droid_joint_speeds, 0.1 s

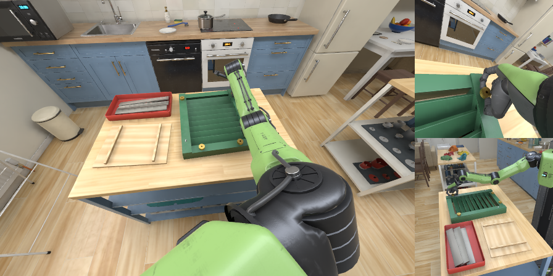R joints 49 37 56 -81 41, 605 -575 52, 0 0 -100, 43 -90 0, 3, tips 5 34 106, 29 60 107, 6 45 70, -10 41 62. Torso joints 642. Base. Head -35 52. Camera 112 -43 540, 51 -35 -79, -57 -82 0

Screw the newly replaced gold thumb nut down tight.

[0.01, 0.00, -0.01, 0.01, 0.00, 1.00, 0.014, -0.019, 0.000, 0.000, 0.000, 0.000, 0.000, 0.000, 0.000, 0.000, 0.000, 0.000, 0.000, 0.000, 0.000, 0.00, 0.00, 0.00]
